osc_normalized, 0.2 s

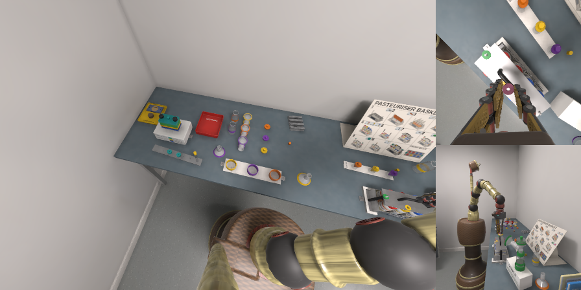R 419 -598 189, 0 1 -100, 81 -59 -1, 22. Base. Camera 38 204 893, 45 15 -88, 30 -95 0

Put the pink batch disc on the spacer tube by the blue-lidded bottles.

[0.008, -0.106, -0.008, 0.003, 0.002, -0.012, 0.74, 0.000, 0.000, 0.000]
